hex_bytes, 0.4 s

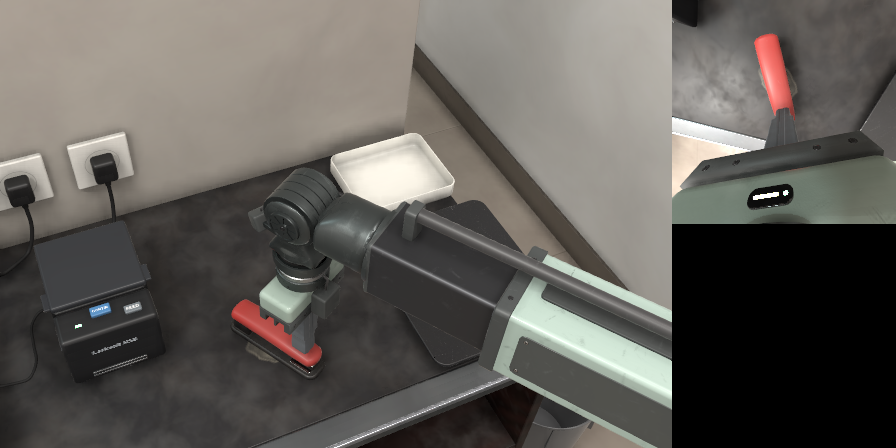R -16 882 597, 0 100 0, 58 0 81, 0. Camera 1737, 2 74 67, 100 -3 0

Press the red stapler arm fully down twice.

7F17F77EB800802800FFF
